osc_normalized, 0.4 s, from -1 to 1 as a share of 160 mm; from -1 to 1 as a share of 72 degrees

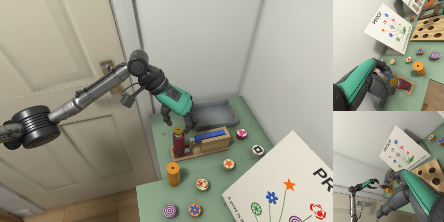R 440 -46 241, -13 99 10, 95 15 -26, 96, tips 15 -12 123, 21 106 124, 4 106 125, -13 107 122, -28 104 102. L 544 363 177, 0 2 -100, -83 56 2, 38, tips 15 -20 125, 24 -73 126, 6 -73 125, -10 -40 66, -21 -39 60. Base. Camera 473 -11 691, 7 65 -76, 98 -19 -7

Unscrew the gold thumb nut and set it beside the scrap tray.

[0.000, 0.000, 0.000, 0.000, 0.000, 0.000, -1.00, 0.000, 0.000, 0.000, 0.000, 0.000, 0.000, 0.000, 0.000, 0.000, 0.000, 0.000, 0.000, 0.000, 0.000, 0.000, -0.003, 0.009, 0.000, -0.001, 0.009, -0.585, 0.22, 0.000, 0.000, 0.000, 0.000, 0.000, 0.000, 0.000, 0.000, 0.000, 0.000, 0.000, 0.000, 0.000, 0.000, 0.000, 0.000, 0.000, 0.000]
